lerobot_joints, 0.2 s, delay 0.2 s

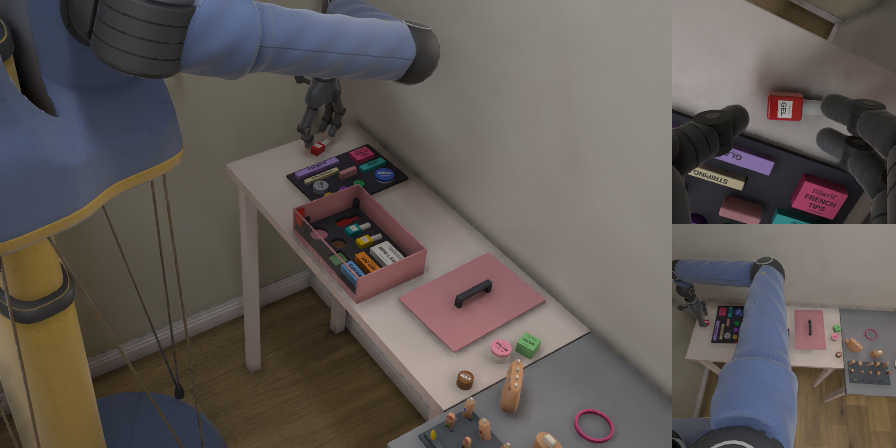R joints 70 8 -97 76 -72 -15 143, 734 132 60, -2 6 -100, 98 22 -1, 56, tips 0 -40 177, 15 38 178, -15 39 178. Torso joints 927. Camera -453 -1245 1325, 51 56 -65, 76 -65 4
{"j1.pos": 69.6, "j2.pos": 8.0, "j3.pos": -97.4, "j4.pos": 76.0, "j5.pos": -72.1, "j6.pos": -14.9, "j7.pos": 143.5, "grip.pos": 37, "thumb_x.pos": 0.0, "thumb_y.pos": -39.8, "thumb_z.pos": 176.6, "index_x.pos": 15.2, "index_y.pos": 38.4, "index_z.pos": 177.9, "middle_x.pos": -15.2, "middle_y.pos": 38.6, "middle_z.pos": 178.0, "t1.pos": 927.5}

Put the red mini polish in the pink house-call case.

{"j1.pos": 68.6, "j2.pos": 7.5, "j3.pos": -97.9, "j4.pos": 74.2, "j5.pos": -70.8, "j6.pos": -14.9, "j7.pos": 141.1, "grip.pos": 28, "thumb_x.pos": 0.0, "thumb_y.pos": -31.7, "thumb_z.pos": 176.6, "index_x.pos": 15.2, "index_y.pos": 31.4, "index_z.pos": 177.9, "middle_x.pos": -15.2, "middle_y.pos": 31.7, "middle_z.pos": 178.0, "t1.pos": 927.5}
